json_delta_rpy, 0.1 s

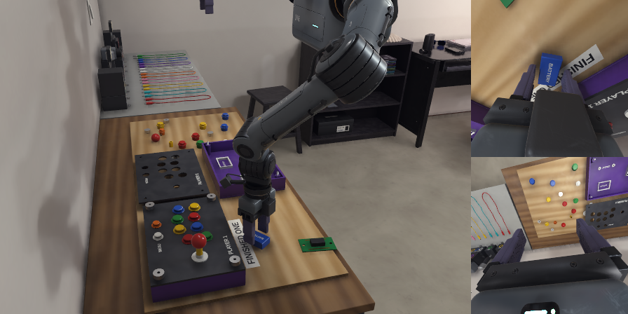R 305 -421 490, 0 0 -100, 0 100 0, 94. L 333 332 40, 0 0 -100, 80 61 0, 51. Base. Camera 597 1168 720, -22 -86 -46, -97 25 0

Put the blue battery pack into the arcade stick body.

{"left": {"position": {"x": -0.4, "y": -0.1, "z": -0.5}, "grip": 0.31}}
